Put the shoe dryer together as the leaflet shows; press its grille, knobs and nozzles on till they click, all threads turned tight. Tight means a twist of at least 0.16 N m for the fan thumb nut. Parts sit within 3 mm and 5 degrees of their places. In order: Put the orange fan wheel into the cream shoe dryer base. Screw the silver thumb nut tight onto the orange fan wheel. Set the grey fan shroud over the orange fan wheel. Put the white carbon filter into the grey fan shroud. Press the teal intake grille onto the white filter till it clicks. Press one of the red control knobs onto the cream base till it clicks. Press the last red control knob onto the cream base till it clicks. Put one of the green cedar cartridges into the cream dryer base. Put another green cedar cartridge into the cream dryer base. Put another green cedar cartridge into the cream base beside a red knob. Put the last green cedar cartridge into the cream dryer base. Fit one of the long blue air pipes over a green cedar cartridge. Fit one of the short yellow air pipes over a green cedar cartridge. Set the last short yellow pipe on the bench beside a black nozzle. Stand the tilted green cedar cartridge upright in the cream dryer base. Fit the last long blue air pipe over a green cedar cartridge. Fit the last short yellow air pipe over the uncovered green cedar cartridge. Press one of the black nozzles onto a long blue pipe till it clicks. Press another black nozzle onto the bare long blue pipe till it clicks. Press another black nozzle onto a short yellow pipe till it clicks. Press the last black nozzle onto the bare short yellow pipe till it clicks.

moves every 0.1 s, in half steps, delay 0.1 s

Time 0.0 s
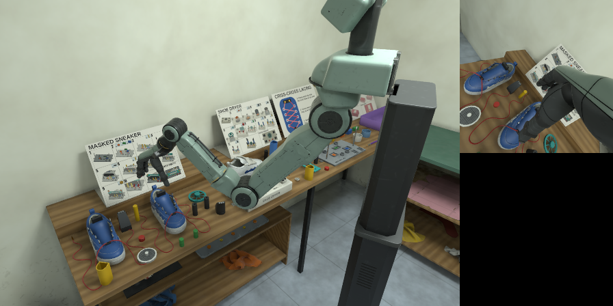C528 R416666511500600500413500550115t519487648i527625649m505626650r484626645e508663481

hold
Rm500498500
Ri497500500m500477498r500488501
Ri495500500m501448482r500451492
Ri493500499m502436455r502430465
Rm502453450r503440438
Rm502480464r504472445
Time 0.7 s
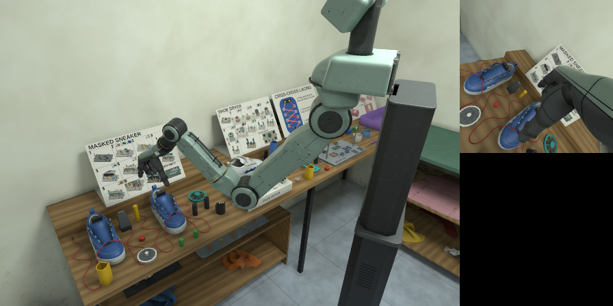C528 R416666511500600500413500550087t519487648i521622649m506563619r484563624e508663481

hold
Rm500498492r500500491
Ri500501500m500499494
R516500512500506500500t500503501i500497500m500500496
R542500531500514500500t500507501i500494500
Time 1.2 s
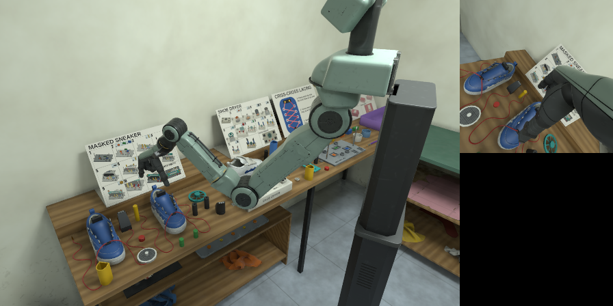C528 R416666511500600500414500550080t520487648i520621650m508552590r487548580e508663481

R565500550500522500500t500510501i500491500
R578500560500528500500t500511500i500490500
R584500564500530500500t500510500i500490500
R584500564498530499500t500510500i500489500
R586504566500530497500t500511500i500489500
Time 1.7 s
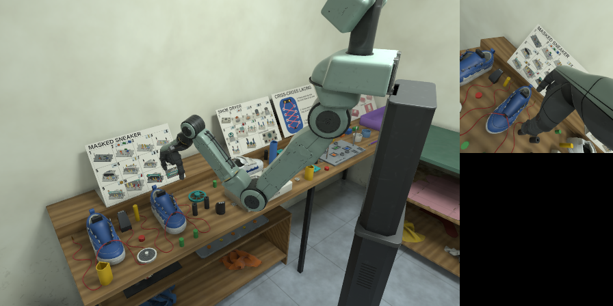C528 R436666526499600500428499570058t520502649i520606650m508553590r487548580e517668484

R586508566501530498500t500511500i500489500
R587512564501530498500t500511500i500489500
R585514563500530497500t500510500i500494500
R584518564500530497500t500510500i500495500
R581520565501530498500t500499500i500498500r500500499
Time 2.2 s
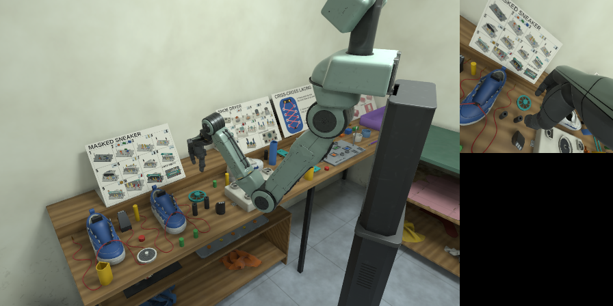C528 R460669544499600499451500587034t520518649i520591650m508553590r487548580e528673488

R584520564501530498500t500508499i501487498m500500498r500500498
R584520564501530498500t499500500i500499500m500500499r500500499
R583520563501532498500t500504500i499500500m500500501
R584520564501532498500t500507499i500495499m500500501
R584520564501530498500t502519496i502482496m500500496r500500497
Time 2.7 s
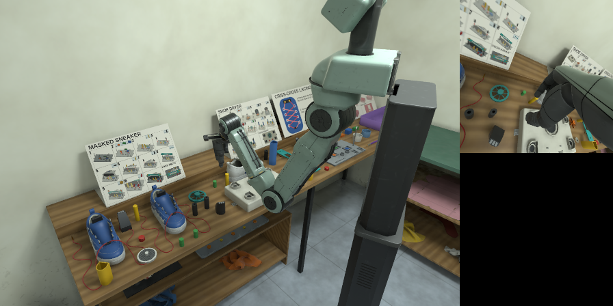C528 R483674562499600500478500598027t519523649i520587650m508552589r487548579e539676490

R583520563501530498500t500500501i500501500m500500501r500500501
R583520563501530498500t500494501i499509501m500500501
R585520563501530498500t499490502i498512502
R585520563501530498500
R583520563501530498500
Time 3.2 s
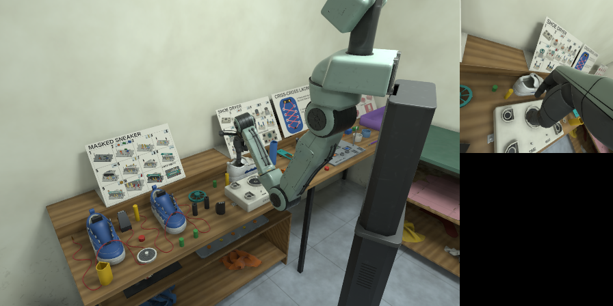C528 R505679578499600499504501600024t520526649i520586649m508552589r487548580e546677494

R581520565501530498500
R581520565501530498500
R583520563501530498500
R583520563501530498500
R584518564501530498500
